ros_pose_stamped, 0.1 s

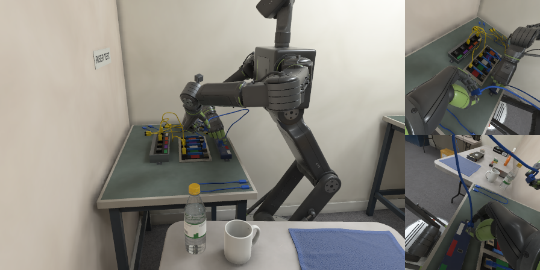R 273 28 80, -34 -1 -94, 1 100 -2, 0, tips 16 39 124, 17 58 125, 7 45 62, -10 43 56, -22 42 51. L 381 170 203, -64 -35 -68, -71 60 37, 12, tips 14 -31 125, 24 -57 126, 6 -59 125, -10 -43 56, -22 -42 51. Base. Camera 500 1186 553, -10 -93 -35, -99 11 -1
right_pose: {position: {x: 0.2726, y: 0.0277, z: 0.0802}, orientation: {x: -0.009, y: -0.985, z: 0.007, w: 0.170}}
right_gripper: {position: 0.0000}
right_thumb: {thumb_x: 0.0159, thumb_y: 0.0391, thumb_z: 0.1241}
right_index: {index_x: 0.0165, index_y: 0.0582, index_z: 0.1253}
right_middle: {middle_x: 0.0066, middle_y: 0.0454, middle_z: 0.0624}
right_ring: {ring_x: -0.0105, ring_y: 0.0433, ring_z: 0.0556}
right_little: {little_x: -0.0219, little_y: 0.0417, little_z: 0.0510}
left_pose: {position: {x: 0.3807, y: 0.1696, z: 0.2029}, orientation: {x: 0.449, y: -0.800, z: -0.007, w: 0.399}}
left_gripper: {position: 0.0122}
left_thumb: {thumb_x: 0.0141, thumb_y: -0.0309, thumb_z: 0.1248}
left_index: {index_x: 0.0241, index_y: -0.0572, index_z: 0.1256}
left_middle: {middle_x: 0.0062, middle_y: -0.0589, middle_z: 0.1249}
left_ring: {ring_x: -0.0102, ring_y: -0.0428, ring_z: 0.0559}
left_little: {little_x: -0.0220, little_y: -0.0422, little_z: 0.0506}
base: {forward: 0.0000, left: 0.0000, turn_left: 0.000}

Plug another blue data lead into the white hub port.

right_pose: {position: {x: 0.2735, y: 0.0275, z: 0.0756}, orientation: {x: -0.023, y: -0.980, z: 0.011, w: 0.197}}
right_thumb: {thumb_x: 0.0159, thumb_y: 0.0481, thumb_z: 0.1211}
right_index: {index_x: 0.0175, index_y: 0.0472, index_z: 0.1213}
right_middle: {middle_x: 0.0066, middle_y: 0.0454, middle_z: 0.0622}
right_ring: {ring_x: -0.0107, ring_y: 0.0437, ring_z: 0.0553}
right_little: {little_x: -0.0214, little_y: 0.0416, little_z: 0.0510}
left_pose: {position: {x: 0.3806, y: 0.1695, z: 0.2029}, orientation: {x: 0.449, y: -0.800, z: -0.007, w: 0.399}}
left_gripper: {position: 0.0000}
left_thumb: {thumb_x: 0.0167, thumb_y: -0.0465, thumb_z: 0.1206}
left_index: {index_x: 0.0220, index_y: -0.0485, index_z: 0.1224}
left_middle: {middle_x: 0.0057, middle_y: -0.0534, middle_z: 0.1227}
left_ring: {ring_x: -0.0106, ring_y: -0.0423, ring_z: 0.0558}
left_little: {little_x: -0.0217, little_y: -0.0422, little_z: 0.0505}
base: {forward: -0.0001, left: 0.0000, turn_left: 0.000}
